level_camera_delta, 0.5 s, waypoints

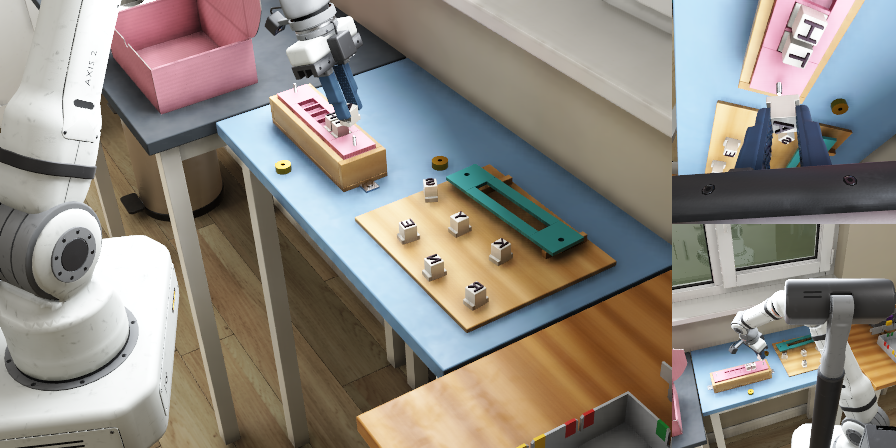R -49 757 1320, 28 94 -20, 60 0 80, 19. Camera 877, -5 59 80, 100 9 0

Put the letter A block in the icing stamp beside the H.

R461510575500550501494
